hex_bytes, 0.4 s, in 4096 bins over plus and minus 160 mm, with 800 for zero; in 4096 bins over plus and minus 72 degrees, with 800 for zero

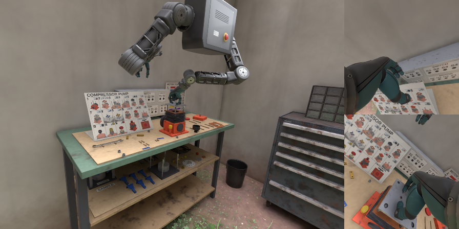R 31 211 1149, 3 100 4, -71 -1 70, 18, tips 17 24 107, 17 69 108, 6 45 62, -10 44 55. L -212 32 1246, 0 100 0, 91 0 -42, 58, tips 15 -10 125, 23 -83 125, 6 -83 126, -10 -40 66. Base. Camera 425, 2 24 97, 100 -6 0

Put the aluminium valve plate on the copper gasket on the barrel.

80580184C800800800F6E800800800800800800800800800800800800800800800800800800643800800800800800800800800800800800800800800800
